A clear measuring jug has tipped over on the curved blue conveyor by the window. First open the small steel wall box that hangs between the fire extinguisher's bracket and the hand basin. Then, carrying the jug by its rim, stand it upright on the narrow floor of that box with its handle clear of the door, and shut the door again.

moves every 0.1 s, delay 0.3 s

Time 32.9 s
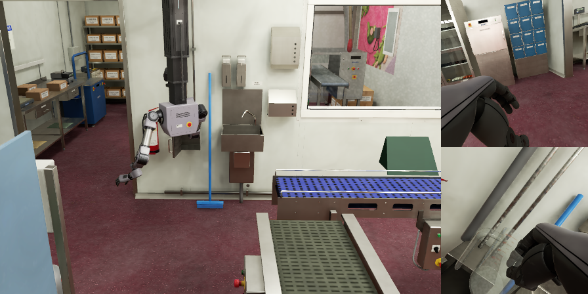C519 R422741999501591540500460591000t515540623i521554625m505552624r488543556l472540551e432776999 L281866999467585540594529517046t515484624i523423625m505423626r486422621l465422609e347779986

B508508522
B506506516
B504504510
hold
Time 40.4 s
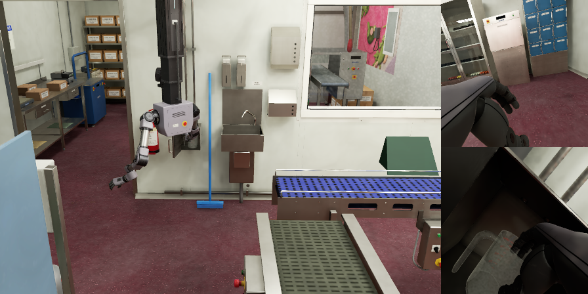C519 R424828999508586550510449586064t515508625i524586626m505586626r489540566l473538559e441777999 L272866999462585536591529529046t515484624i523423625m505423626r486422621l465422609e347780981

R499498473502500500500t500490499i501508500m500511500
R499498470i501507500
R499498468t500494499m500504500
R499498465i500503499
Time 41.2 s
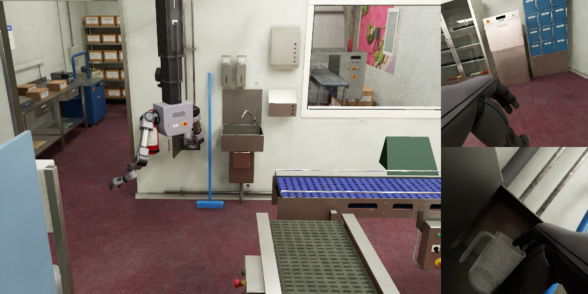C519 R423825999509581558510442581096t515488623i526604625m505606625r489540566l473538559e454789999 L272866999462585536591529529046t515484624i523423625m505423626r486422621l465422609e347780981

hold
R500500500
hold
hold
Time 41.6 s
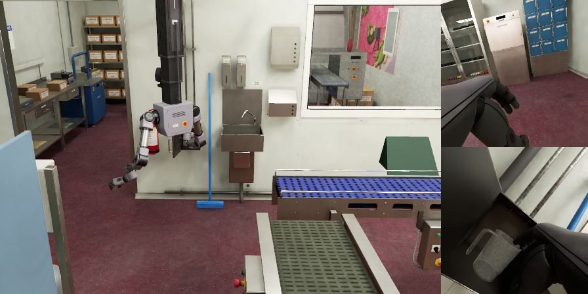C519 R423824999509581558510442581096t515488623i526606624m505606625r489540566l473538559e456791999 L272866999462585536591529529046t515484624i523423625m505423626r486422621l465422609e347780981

R498494499499498500500
R497484498498497501500
R494469497496495501500
R492457496494493501500
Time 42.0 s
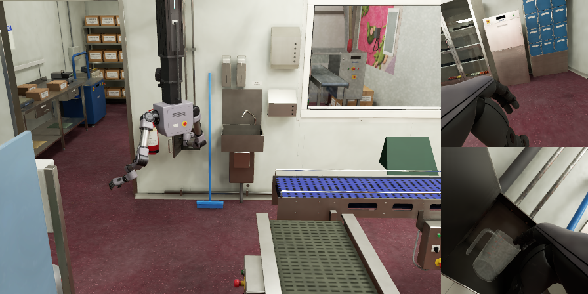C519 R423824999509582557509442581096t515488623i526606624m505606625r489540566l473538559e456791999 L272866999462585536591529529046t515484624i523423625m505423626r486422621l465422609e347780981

R488449494494491501500
R485450492494491501500
R478458487495491500500
R469464482496490500500
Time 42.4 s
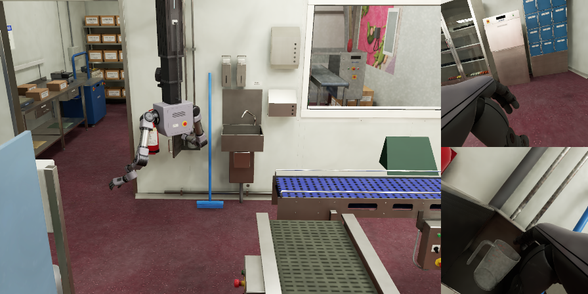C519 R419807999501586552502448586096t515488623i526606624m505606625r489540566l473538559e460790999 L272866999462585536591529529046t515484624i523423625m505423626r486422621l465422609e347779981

R462473477497491500500
R458477476498492500500
R455483481499494500500
R452488488500495500500
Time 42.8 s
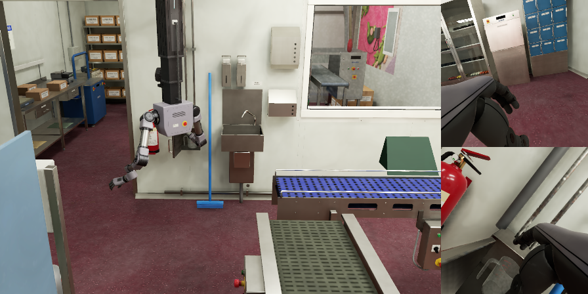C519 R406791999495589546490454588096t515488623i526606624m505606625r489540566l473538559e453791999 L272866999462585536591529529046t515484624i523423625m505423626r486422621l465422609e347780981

R449494496
R449501503
R456509507
R465516508
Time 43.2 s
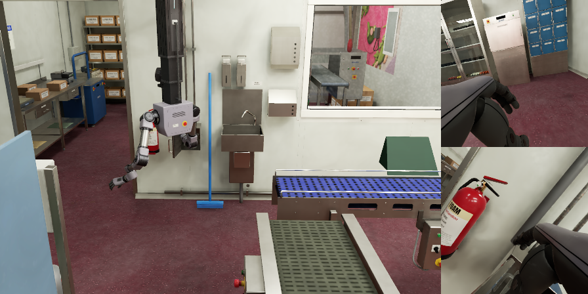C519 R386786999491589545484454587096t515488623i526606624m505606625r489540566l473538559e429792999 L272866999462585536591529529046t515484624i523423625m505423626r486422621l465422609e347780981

R479522506
R490525503
R497521501
R500514500
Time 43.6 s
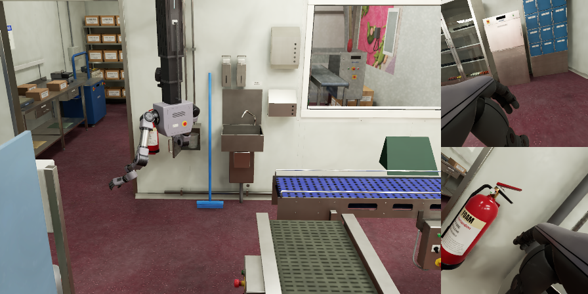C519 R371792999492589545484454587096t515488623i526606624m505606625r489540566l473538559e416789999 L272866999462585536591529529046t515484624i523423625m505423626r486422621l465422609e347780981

R501506500
hold
hold
hold
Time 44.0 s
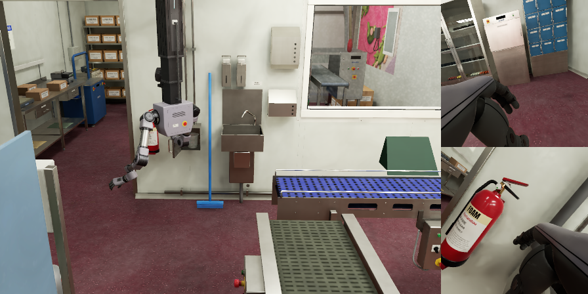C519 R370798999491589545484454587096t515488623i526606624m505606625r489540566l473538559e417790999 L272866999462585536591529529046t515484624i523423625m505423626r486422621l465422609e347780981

R504500499
R508500498
R516501495499500499500
R522501493
R528501493
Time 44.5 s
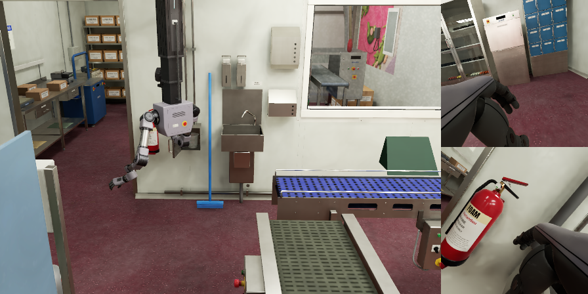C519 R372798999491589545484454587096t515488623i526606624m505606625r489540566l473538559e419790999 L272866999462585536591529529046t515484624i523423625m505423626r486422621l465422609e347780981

R533501493
R538500495500501500500
R541500499t499499500
R543500503499501500500
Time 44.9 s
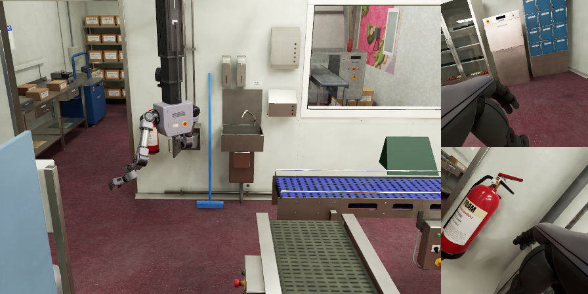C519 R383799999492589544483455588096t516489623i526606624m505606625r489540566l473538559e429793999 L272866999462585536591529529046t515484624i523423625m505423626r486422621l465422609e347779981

R543500507
R543500512500501500500
R541500516
R539499520500501499500t498499499
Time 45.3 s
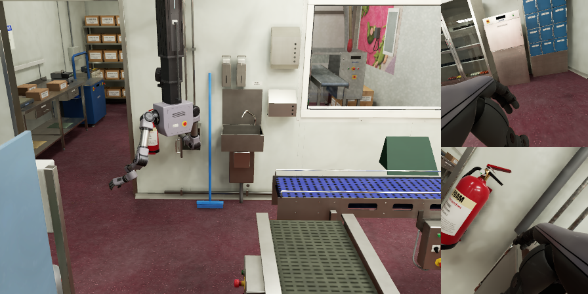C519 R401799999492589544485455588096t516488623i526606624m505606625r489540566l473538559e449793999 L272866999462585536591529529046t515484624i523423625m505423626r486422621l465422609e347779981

R537500523500501499500
R534500528500501500500
R531500530500501500500t498500500
R527499533t498499500
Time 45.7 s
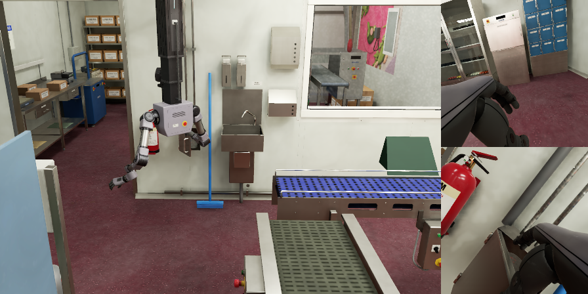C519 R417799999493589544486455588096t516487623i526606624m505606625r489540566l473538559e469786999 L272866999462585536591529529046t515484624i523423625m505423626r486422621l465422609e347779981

R523499534501501499500
R518500532t498500500
R513500529500501500500
R510500525500501500500t498502500
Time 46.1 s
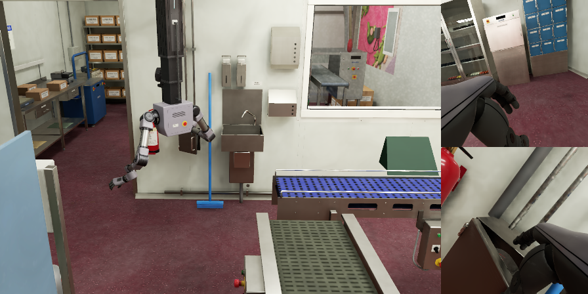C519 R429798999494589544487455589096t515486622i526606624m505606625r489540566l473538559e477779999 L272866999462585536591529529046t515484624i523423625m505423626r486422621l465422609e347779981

R507500522
R505500518t499503501
R503500516
R502500514500501500500
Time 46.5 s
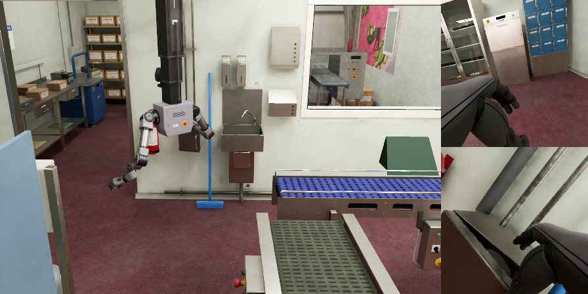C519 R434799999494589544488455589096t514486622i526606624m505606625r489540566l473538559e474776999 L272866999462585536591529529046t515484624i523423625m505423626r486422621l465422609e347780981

R501500512t500502500
R501500509t501501500
R501500506t501500500
Rt501499500
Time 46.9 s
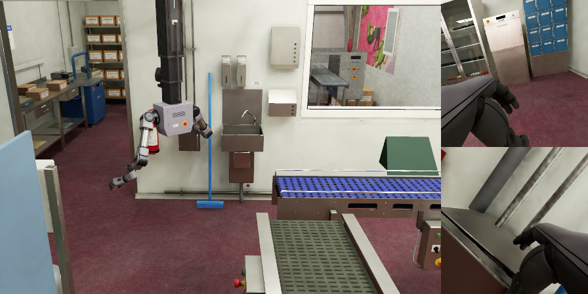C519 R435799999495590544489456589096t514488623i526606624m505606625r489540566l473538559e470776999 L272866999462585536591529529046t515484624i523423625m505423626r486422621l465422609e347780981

hold
hold
R499498494
R497497487
R495495476499500500500
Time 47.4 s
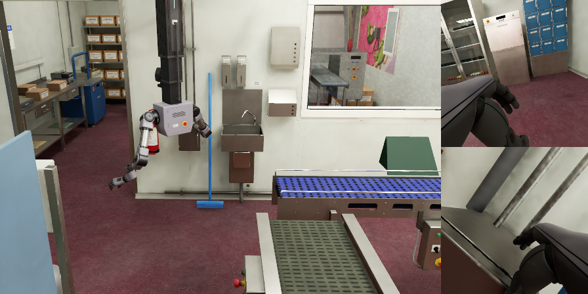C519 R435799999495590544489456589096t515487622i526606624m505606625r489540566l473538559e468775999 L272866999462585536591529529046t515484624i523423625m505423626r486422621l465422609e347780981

R492493465497500500500
R491491459497500499500
R491490457497500500500
R491490458496500500500
